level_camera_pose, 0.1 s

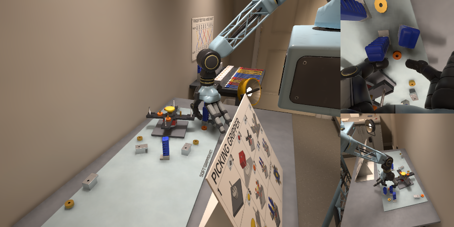R 143 453 866, -2 100 0, 62 1 -79, 37, tips 0 -31 158, 30 125 157, 0 29 160, -30 125 157. Camera 505, -2 43 90, 100 4 0
R536613467498600500562501421037t500500500i500500500m500500500r500500500

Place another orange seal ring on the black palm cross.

R536615466498600500561501421037i500499500
